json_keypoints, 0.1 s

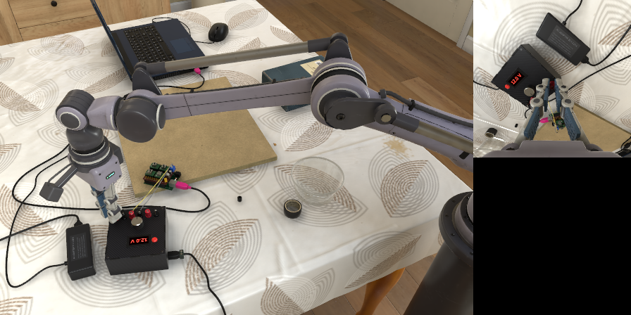R 655 157 84, 0 0 -100, 96 -29 -1, 10. Camera 242 555 715, 26 -68 -69, -93 -36 -1
{"arm": {"points": [655.5, 156.3, 203.6, 640.7, 161.0, 83.7, 669.2, 152.4, 83.5]}}

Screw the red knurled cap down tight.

{"arm": {"points": [657.7, 154.2, 203.6, 647.3, 163.7, 83.7, 667.4, 145.9, 83.5]}}
